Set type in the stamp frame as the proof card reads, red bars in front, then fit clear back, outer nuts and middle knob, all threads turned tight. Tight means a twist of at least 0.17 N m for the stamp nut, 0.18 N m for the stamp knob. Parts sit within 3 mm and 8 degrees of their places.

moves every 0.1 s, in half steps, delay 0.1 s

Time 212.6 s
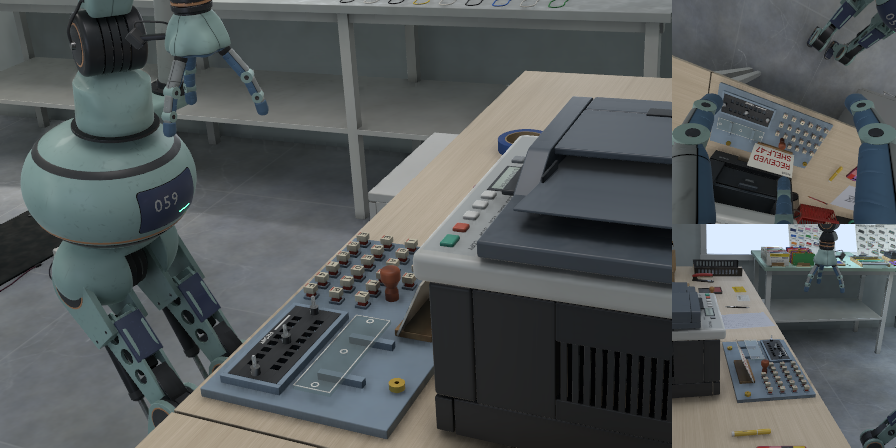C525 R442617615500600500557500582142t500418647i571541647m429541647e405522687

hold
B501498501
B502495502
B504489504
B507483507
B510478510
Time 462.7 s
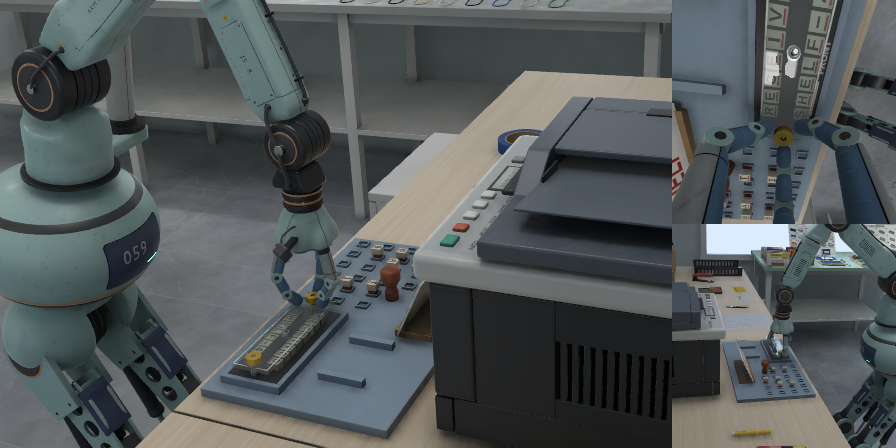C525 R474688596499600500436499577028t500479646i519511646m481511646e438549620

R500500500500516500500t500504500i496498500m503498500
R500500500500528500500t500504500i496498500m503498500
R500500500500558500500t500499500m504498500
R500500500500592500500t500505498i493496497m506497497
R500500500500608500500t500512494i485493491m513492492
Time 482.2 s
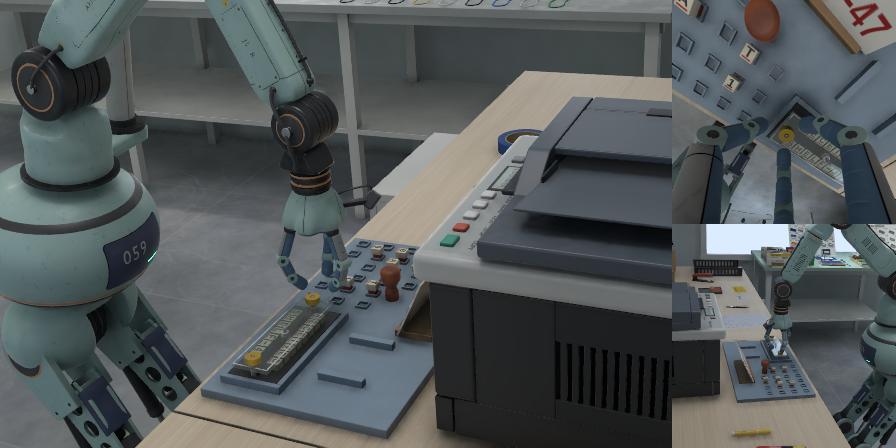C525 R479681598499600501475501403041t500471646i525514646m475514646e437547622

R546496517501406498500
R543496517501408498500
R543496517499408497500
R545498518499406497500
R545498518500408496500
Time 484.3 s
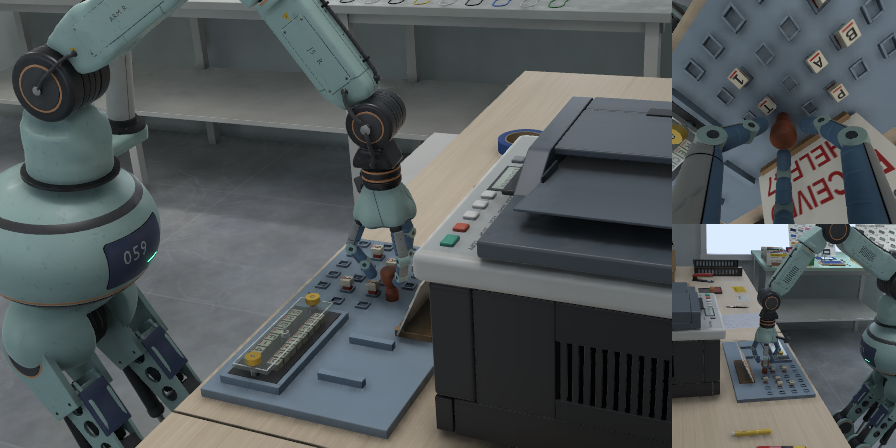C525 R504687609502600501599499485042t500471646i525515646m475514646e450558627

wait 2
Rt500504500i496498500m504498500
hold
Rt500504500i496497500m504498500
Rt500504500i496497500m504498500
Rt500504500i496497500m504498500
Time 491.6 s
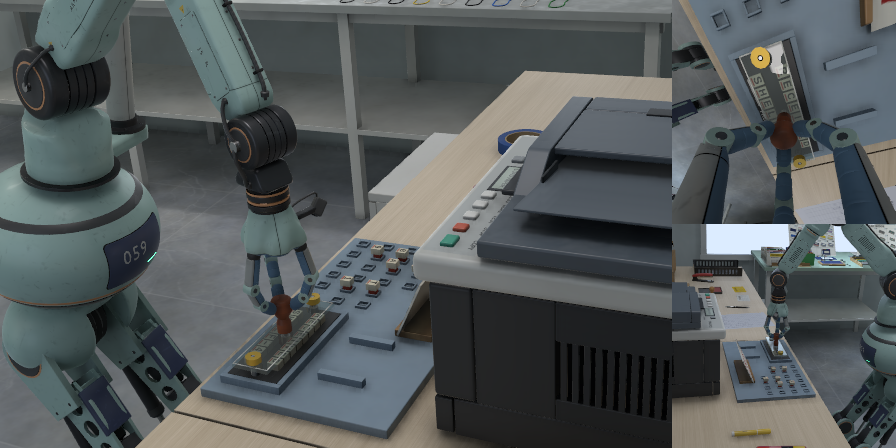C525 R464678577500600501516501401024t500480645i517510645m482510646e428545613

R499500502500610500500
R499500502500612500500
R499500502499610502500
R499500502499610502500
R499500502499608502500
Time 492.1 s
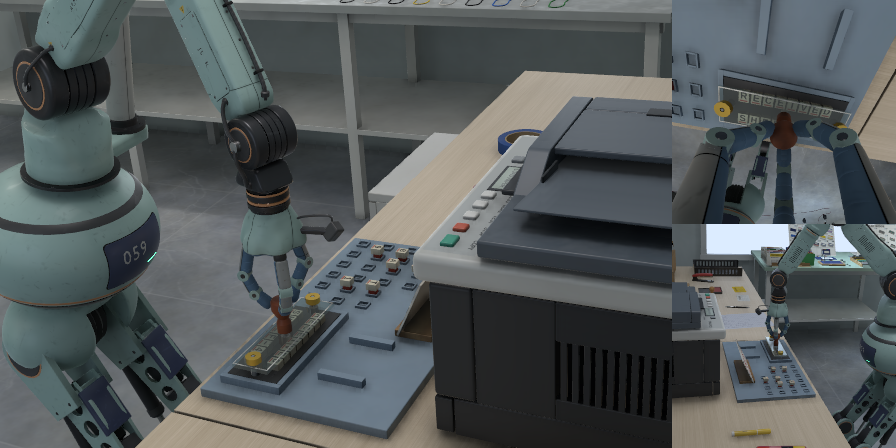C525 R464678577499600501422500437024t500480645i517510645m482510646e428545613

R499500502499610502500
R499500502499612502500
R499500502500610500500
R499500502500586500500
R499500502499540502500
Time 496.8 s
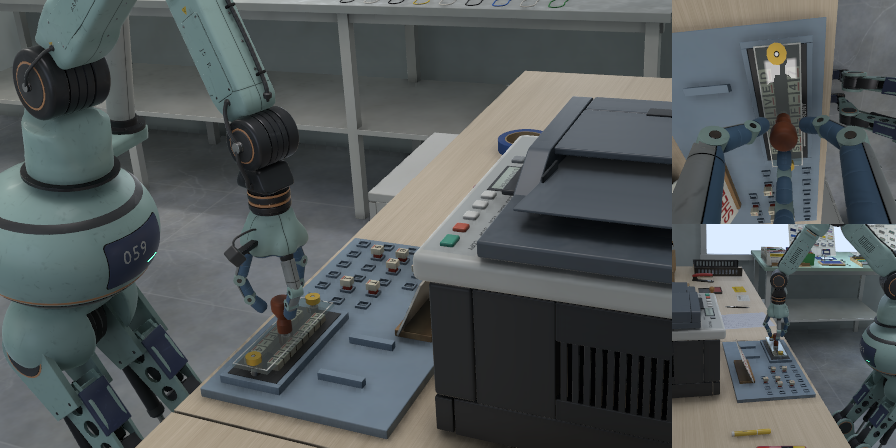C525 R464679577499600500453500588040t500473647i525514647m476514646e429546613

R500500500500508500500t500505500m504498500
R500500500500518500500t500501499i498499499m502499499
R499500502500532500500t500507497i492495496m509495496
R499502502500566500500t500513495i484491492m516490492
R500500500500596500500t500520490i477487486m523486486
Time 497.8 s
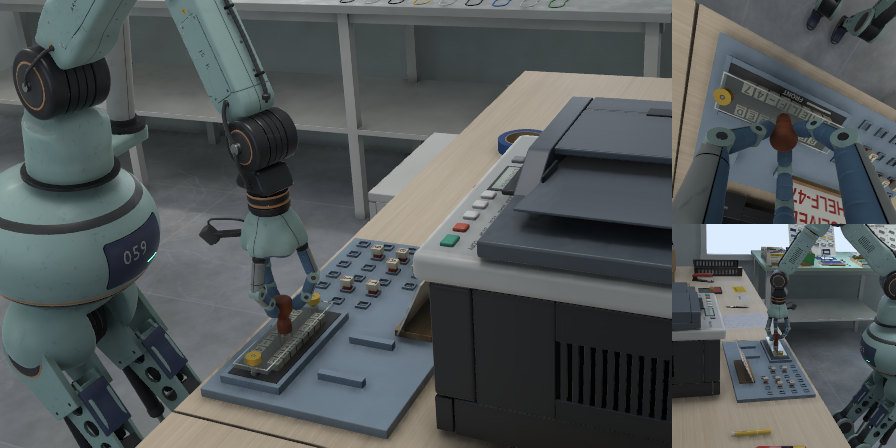C525 R464679577499600501561500580025t500480646i517510645m483511645e429546612

R500500500499612502500
R500500500499612502500i480488488m520486488
R500500500499614502500
R499500502497614501500
R497500501497612501500
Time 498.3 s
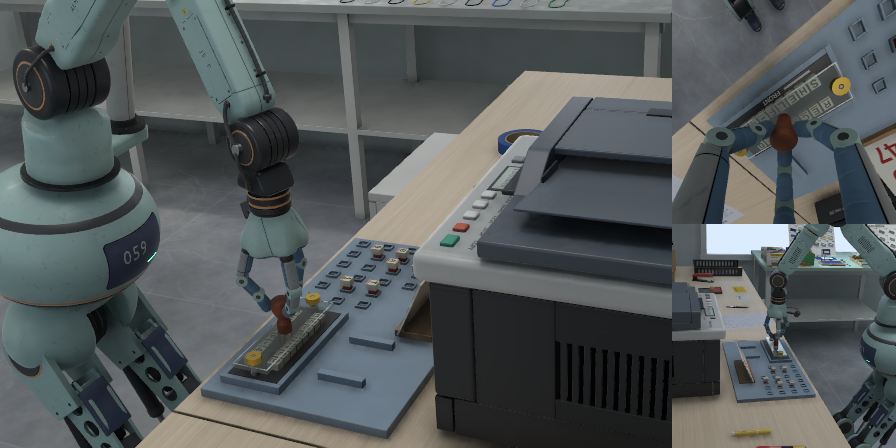C525 R464679577499600501599501485025t500479646i517510645m483511645e429546612

R497500501500612500500
R500500500500614500500
R499500502499614502500t500517492i480488489
R499500502499614502500
R499500502499616502500
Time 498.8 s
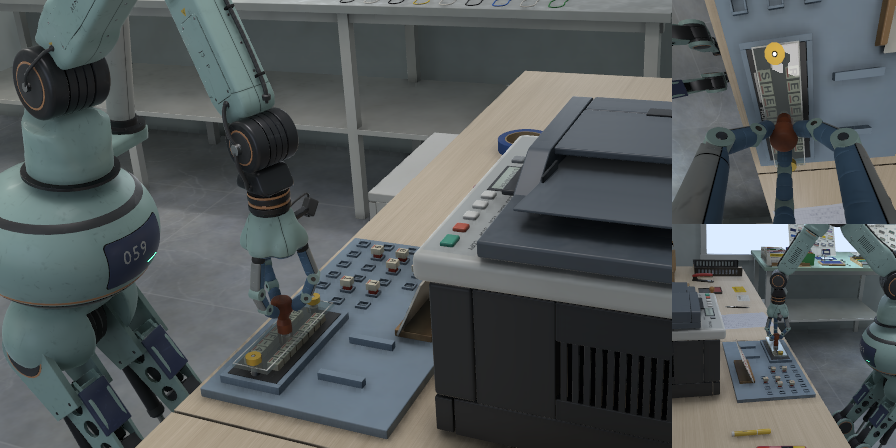C525 R464679577499600501535501406025t500480646i517510645m482511646e429546612

R497500501499612502500
R499500502499612502500
R499500502499614502500i481488489m519486488
R499500502497614501500t500516492
R499500502497614501500i481489489m518486488
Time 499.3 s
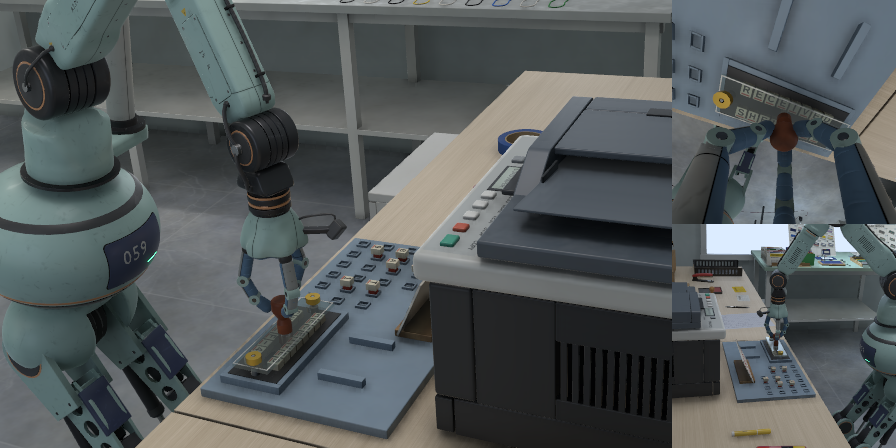C525 R464679577499600501434500425025t500479646i518510645m483511646e429546612

R499500502499614502500
R500500500500614500500
R500500500500614500500
R499500502499606502500
R500500500499566502500
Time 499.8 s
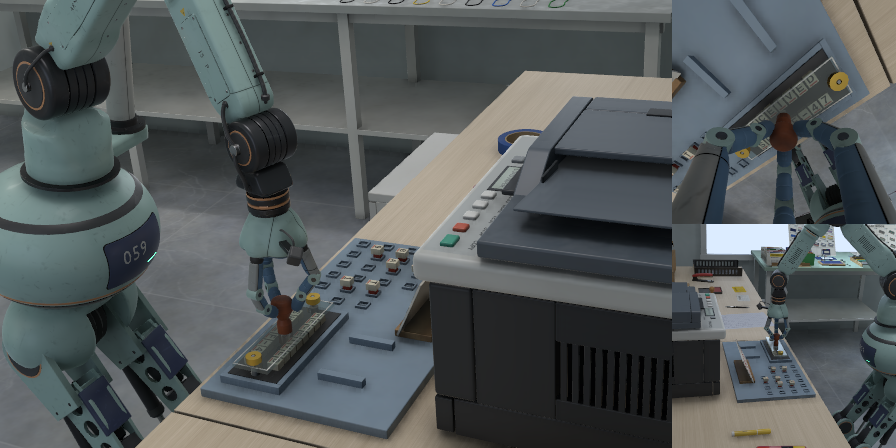C525 R464679577500600501402499522025t500479646i517510645m482511646e429546612

R500500500500524500500t500518492i480488489m519486488
hold
hold
R500500500500496500500t500509496i490494495m510493495
R500500500500492500500t500500499i499500500m501500500
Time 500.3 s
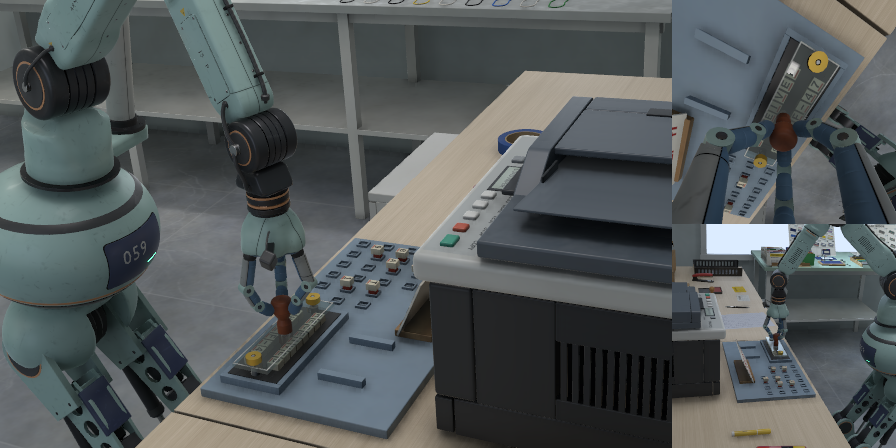C525 R464679577500600501413499550025t500479646i517510645m482510646e429546612

R500500500502482501500t500498500i502501500m498501500
R500500500502466501500t500496500i504502500m497502500
R500500500500434500500
R502500501500404500500
R502500501500390500500t500498500i502501500m498501500
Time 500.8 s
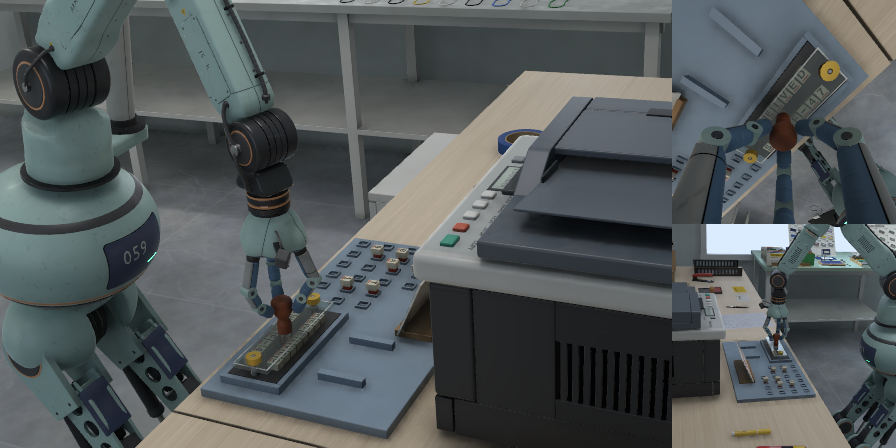C525 R464679577499600501402499522033t500475646i520512646m479512646e429546612

R500500500502386501500i502501500m498501500
R500500500503386499500i502501501
R500500500503388499500t500499501i502501501m498501501
R500500500503388499500
R500500500503388499500
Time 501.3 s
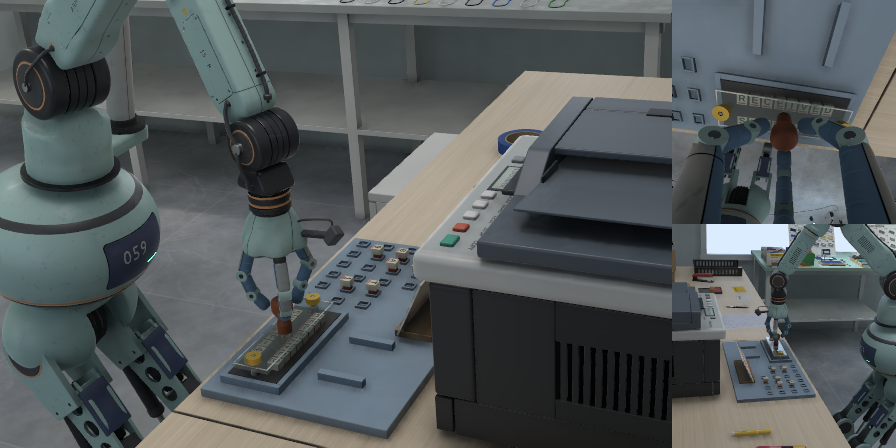C525 R464679577499600500433499425038t500473646i523513646m477513646e429546612

R500500500500388500500
R500500500500386500500
R500500500503384499500
R500500500503388499500
R500500500502386501500
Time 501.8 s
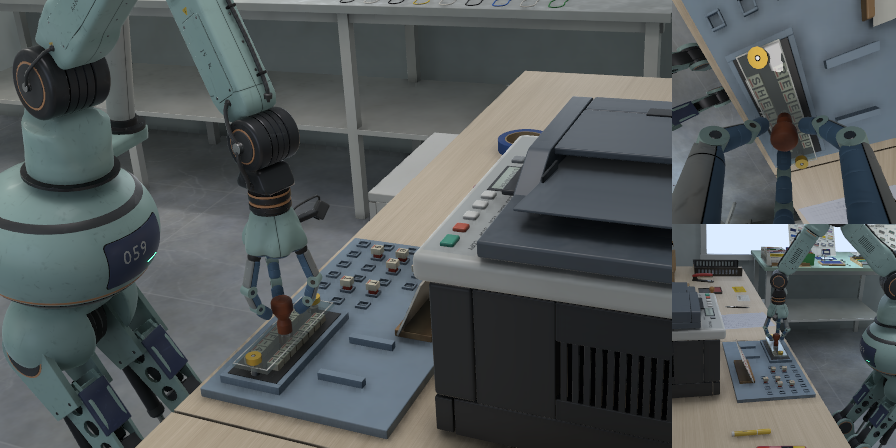C525 R464679577499600500533500406040t500472647i524514646m476514647e429546613

R500500500502388501500
R500500500503386499500
R500500500503388499500
R500500500502388501500
R500500500502388501500
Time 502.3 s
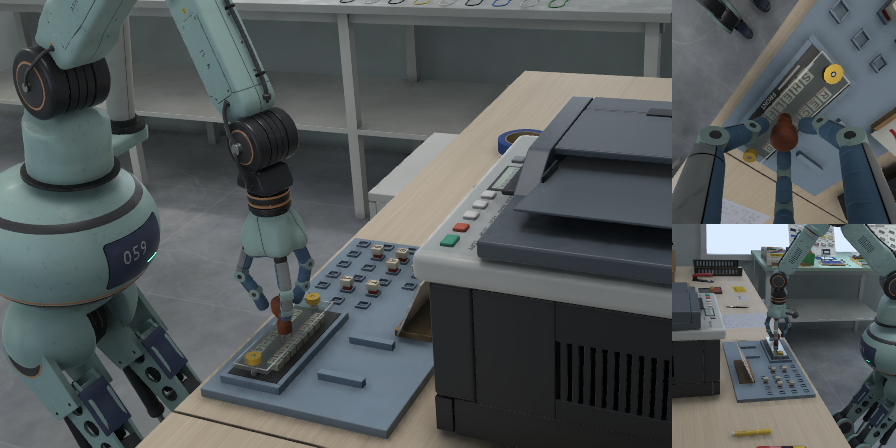C525 R464679577499600500599501484040t500472647i524514646m476514647e429546612

R500500500502388501500
R500500500503388499500
R500500500503386499500
R500500500501386498500
R500500500500386500500
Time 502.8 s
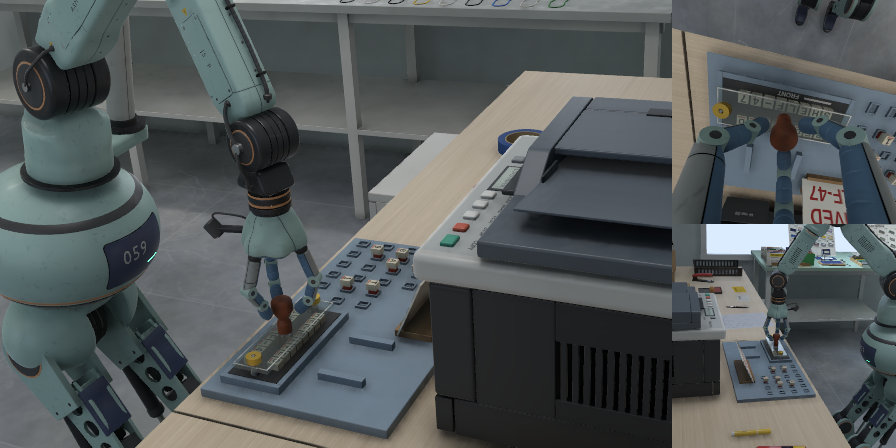C525 R464679577499600501562500579040t500472647i524514646m476514647e429546612

R500500500502386501500
R500500500502388501500
R500500500503396499500
R500500500501434498500
R500500500500476500500
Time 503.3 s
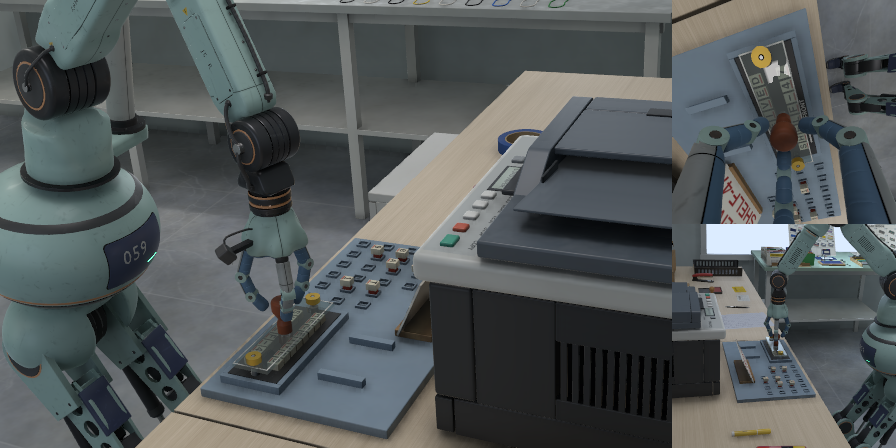C525 R464679577498600500463499593040t500472647i524514646m476514647e429546612

hold
hold
R500500500500502500500t500506500i496498500m505497500
R500500500500504500500
R500500500500508500500t500506500i496498500m505497500
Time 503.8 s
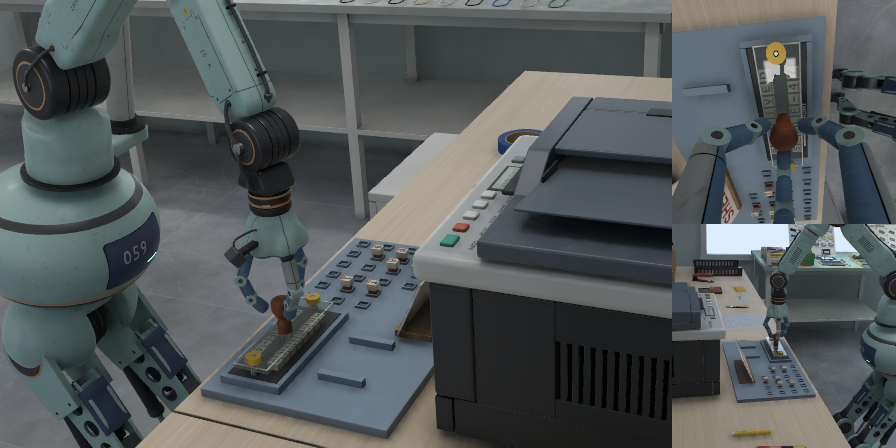C525 R464679577498600500454499589035t500475647i522513647m478513647e429546613

R500502500500518500500t500502499i499500500m502499499
R499502502500534500500t500506498i494497498m507496497
R497500501500566500500t500509496i490494495m511493494
R498500499498596499500t500511495i488493494m512492494
R498500499497610501500t500512495i488493494m513492494
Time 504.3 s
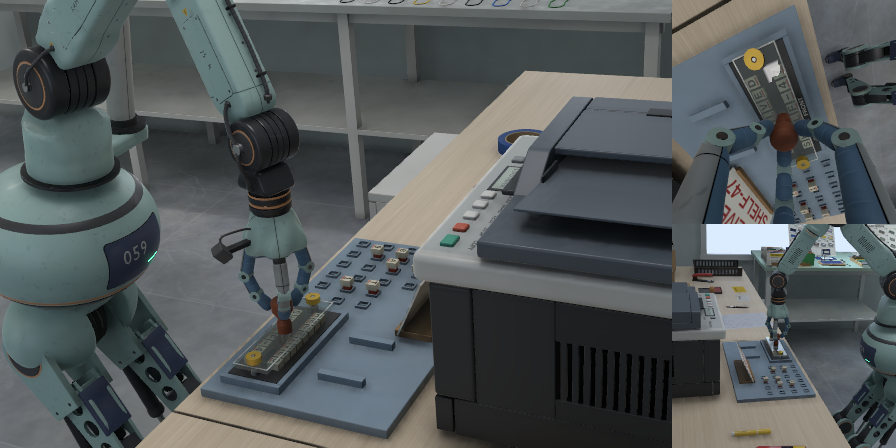C525 R464679577499600501491499600027t500479646i518511646m482511646e429546612

R497498501499612502500t500513494i486492493m515491492
R497500501500614500500t500514493i484490491m517489490
R497500501500614500500
R497498501499614502500
R499498502499614502500t500515493i483489491m518489490
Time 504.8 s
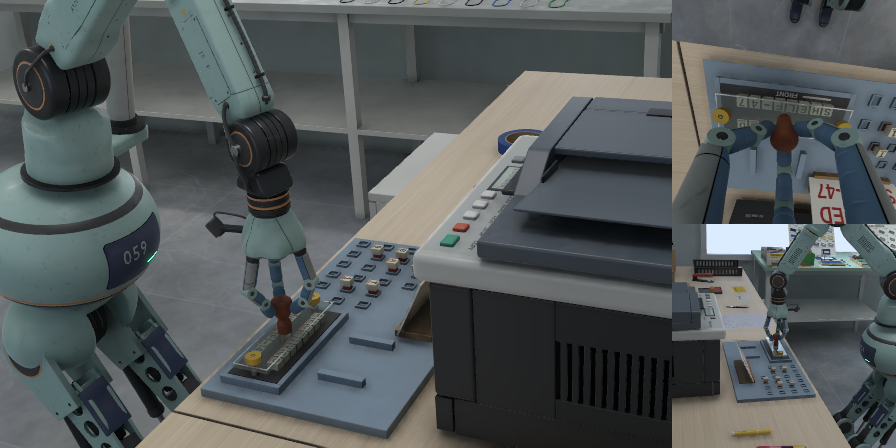C525 R464680577499600501583500556026t500480646i518511645m482511646e429546612

R500500500497614501500i483488490m519488489
R498500499499614502500t500516493
R499498502499612502500
R499498502499612502500
R499500502497614501500t500515493i483489490m517488490
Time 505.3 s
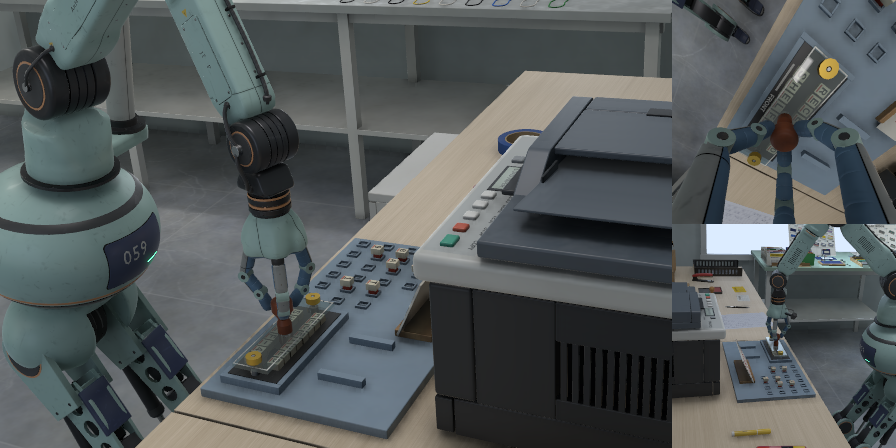C525 R464680577499600501589502454025t500480646i518511645m483511646e429546612

R500500500497614501500
R500498500499614502500t500514493i484490491m516489491
R498498499499612502500
R498500499497612501500
R499500502497612501500
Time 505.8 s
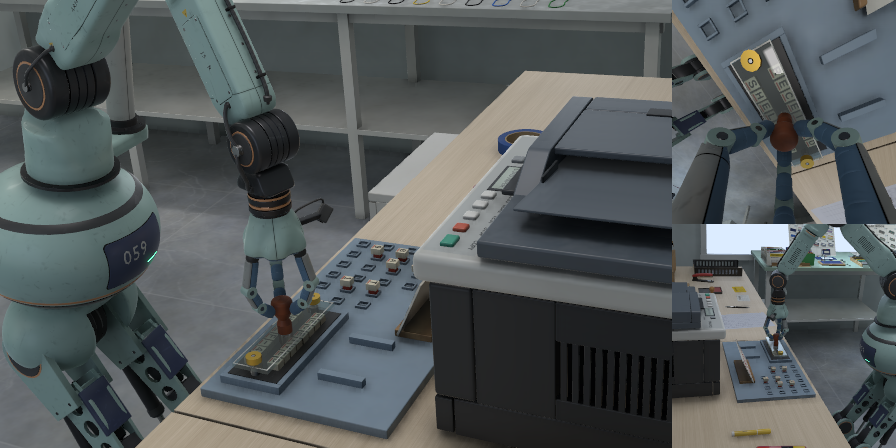C525 R464680577499600501502501400025t500479646i518510645m483510646e429546612

R499498502497614501500
R500500500497614501500t500515493i483490491m517488491
R500500500499614502500t500516493i482489490m517488490
R498498499500614500500
R498500499497614501500
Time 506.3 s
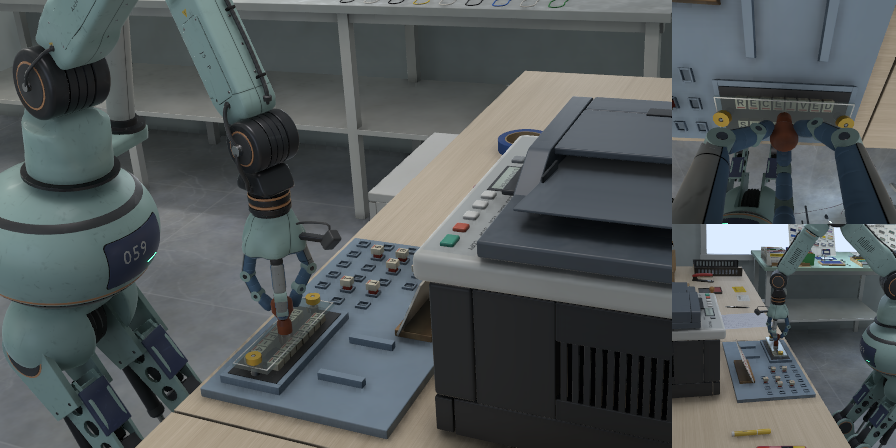C525 R464680577499600501413499450025t500479646i518510645m483510646e429546612

R498500499497614501500t500515493i483490491
R500500500499612502500
R500500500499606502500m516489491
R500500500499568502500
hold
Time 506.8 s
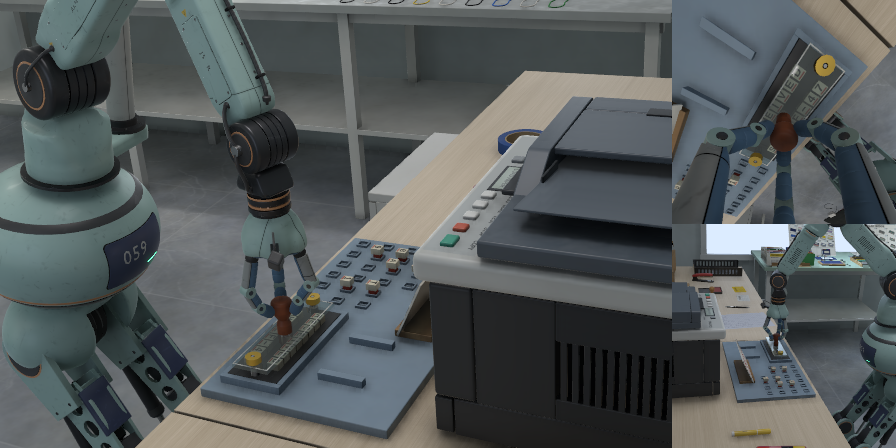C525 R464680577499600501411499546025t500479646i518510645m482510646e429546612

Rt500512495i487492494m513490493
R497500501500500500500t500510496i490493495m510492495
hold
Rt500511495i489493494m511492494
R500500500t500509496i491495496m509494495
R500498500500496500500t500503499i497498499m503498499
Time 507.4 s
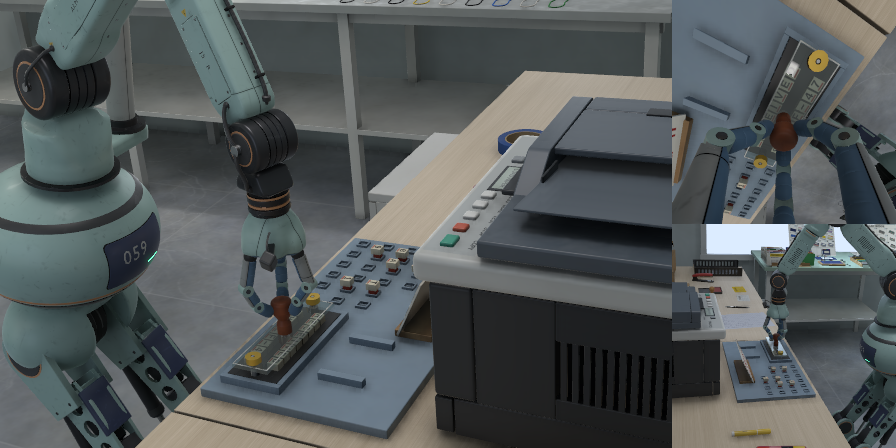C525 R464680577499600501414499550026t500478646i518510645m482510646e429546612

R500498500500492500500t500499500i501500500m499500500
R500498500500482500500t500497500i503501500m497501500
R500498500500466500500t500496500i504502500m496502500
R500498500502434501500m497502500
R500500500502404501500t500497500m497503500
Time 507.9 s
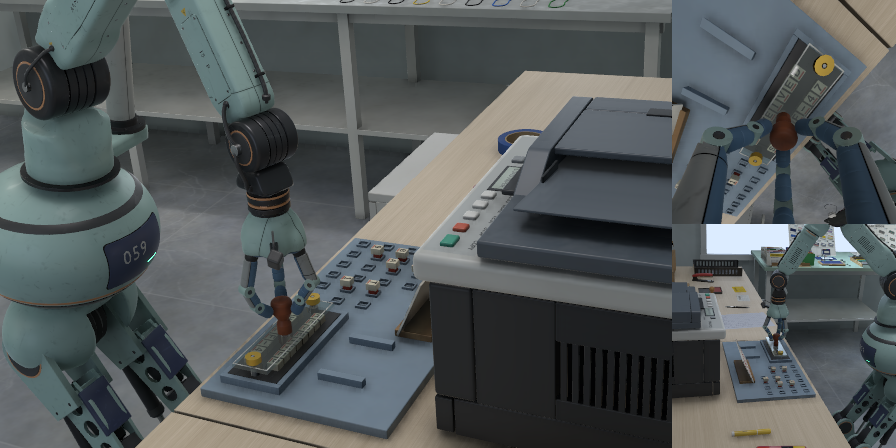C525 R464679577499600501407499537032t500475646i521512646m479511646e429546612

R500500500501390498500i501501500
R500500500501388498500
R500500500502386501500i501501501
R500500500502386501500
R500500500503388499500
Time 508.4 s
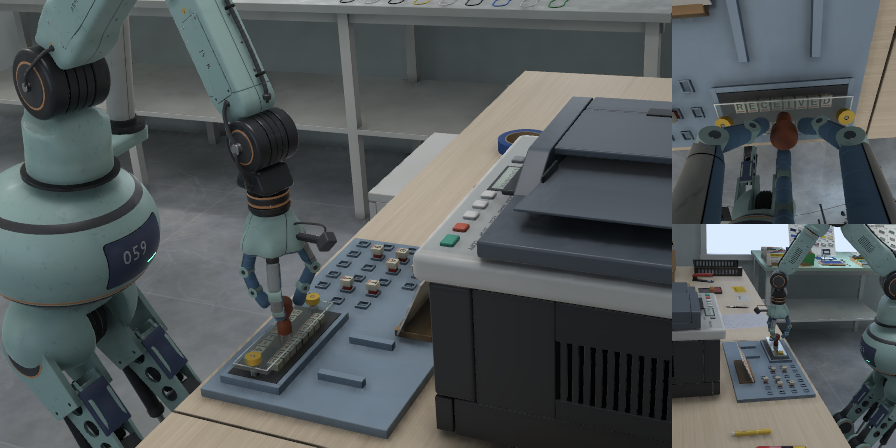C525 R464679577498600500419499442039t500472647i523513646m476514646e429546612

R500500500503388499500
R500500500503388499500
R500500500503386499500
R500500500502388501500
R500500500502386501500
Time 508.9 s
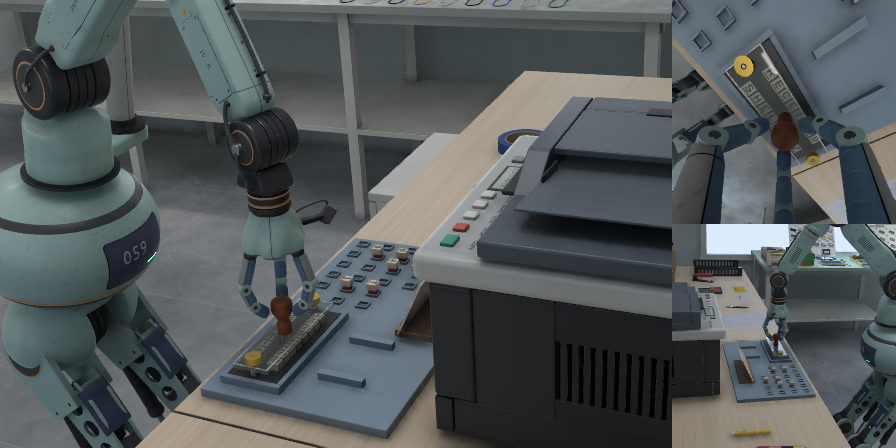C525 R464679577499600501511501401039t500472647i524514647m476514646e429546612

R500500500503388499500
R500500500503388499500
R500500500503388499500
R500500500503386499500
R500500500502388501500
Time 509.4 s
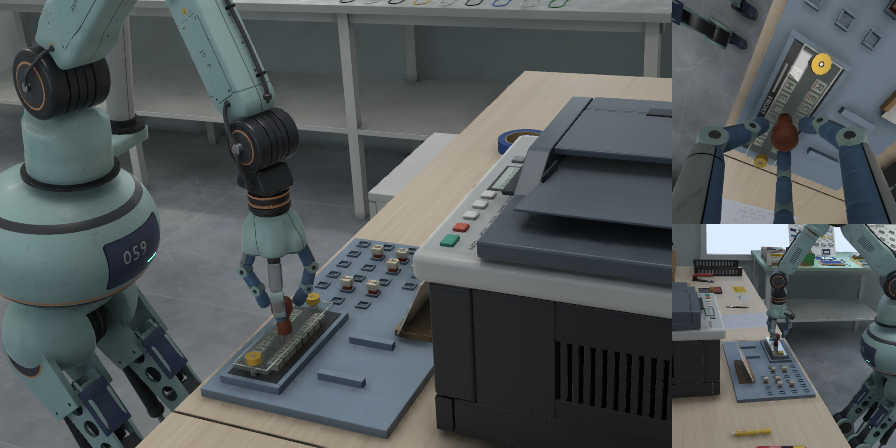C525 R464679577499600501592502462039t500472647i524514647m476514646e429546612

R500500500500388500500
R500500500503386499500
R500500500503388499500
R500500500503388499500
R500500500502386501500
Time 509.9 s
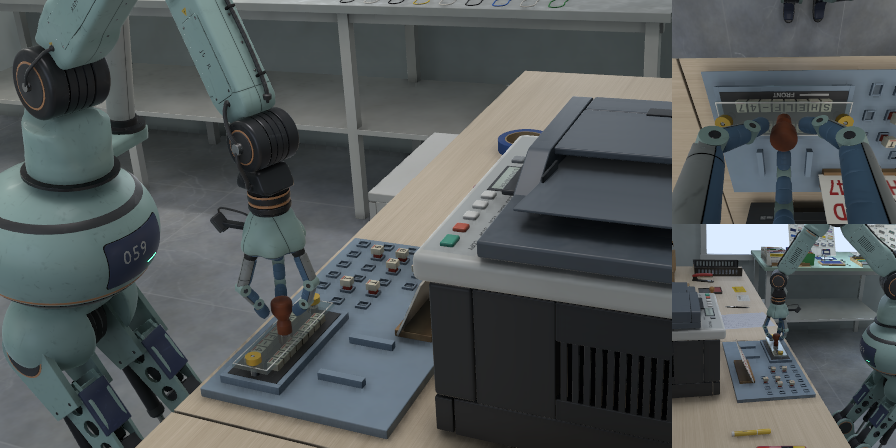C525 R464679577499600501578501563039t500472647i524514647m476514646e429546612

R500500500500386500500
R500500500501386498500
R500500500503388499500
R500500500502394501500
R500500500502434501500
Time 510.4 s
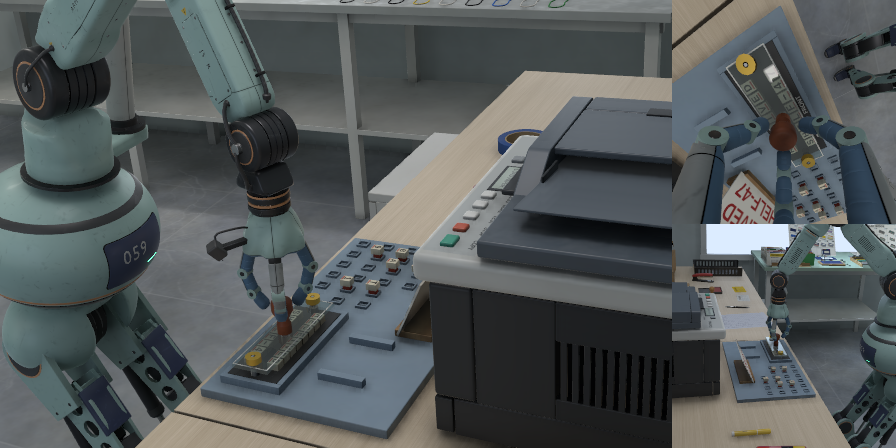C525 R464679577499600500482499598039t500472647i524514647m476514646e429546612

R500500500500476500500
hold
hold
Rt500505500i495497500m504498500
R500500500500504500500
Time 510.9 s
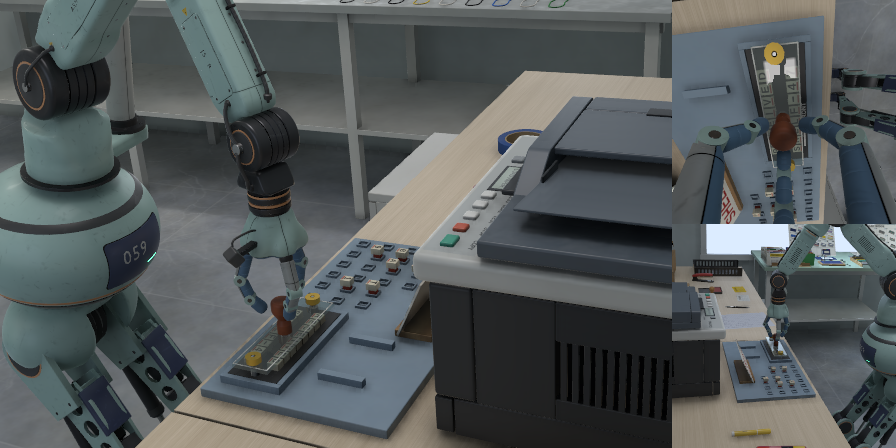C525 R464679577498600500455499589039t500472646i524514647m476514646e429546613

R500500500500508500500t500505500i495497500m504498500
R500502500500518500500t500504500i496498500m504498500
R500502500500532500500t500503499i496498498m503498499
R500500500500562500500t500511495i486492492m513492493
R500500500498592499500t500518490i476487485m522487486
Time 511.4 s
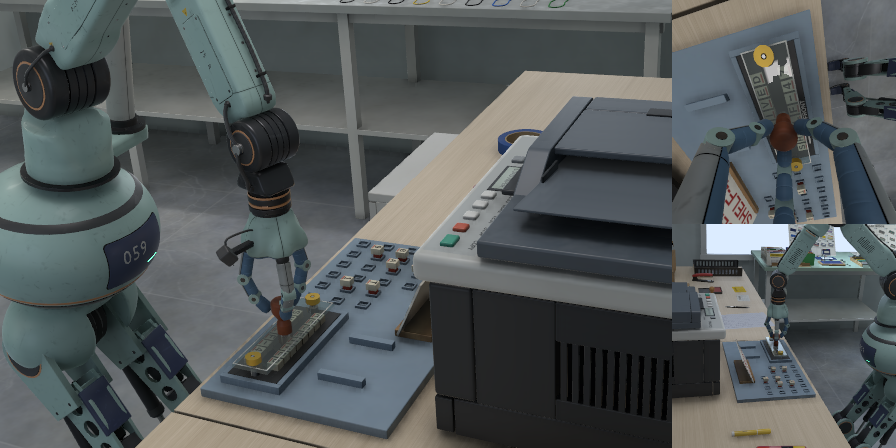C525 R464679577498600500474499596028t500478647i519510647m481512646e429546612

R500500500498604499500t500519490m522486486
R502498501500606500500i476487485m522486486
R502498501500606500500t500520490i473486483m525484484
R500498500499606502500t500521489i473486482m525484483
R500498500499606502500
